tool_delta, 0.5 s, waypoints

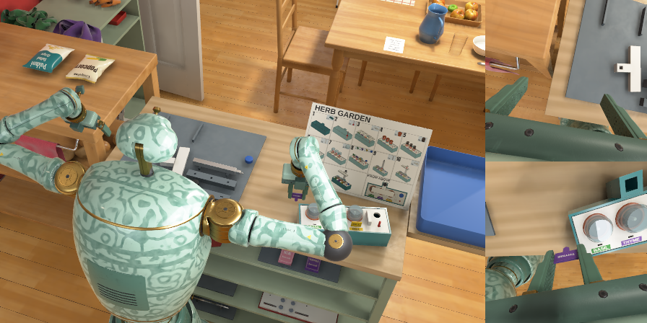R 198 1227 1050, -1 100 2, 99 1 -12, 33. L -499 1164 1285, 14 90 41, 95 -1 -31, 110. Base. Camera 1391, 1 72 70, 100 -2 0

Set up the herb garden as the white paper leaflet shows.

R470615503500500493493 L500500500500500500500
